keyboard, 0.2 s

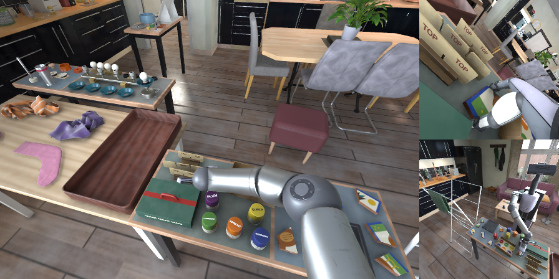R 4 647 396, 0 100 0, 32 0 95, 70, tips 13 2 105, 20 84 106, 5 85 105, -8 34 53. Base. Camera 1501, 0 71 70, 100 0 0

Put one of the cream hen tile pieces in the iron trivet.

> r10 x15 thumb 0 -1 -1 middle 0 -1 0 ring 0 0 -1
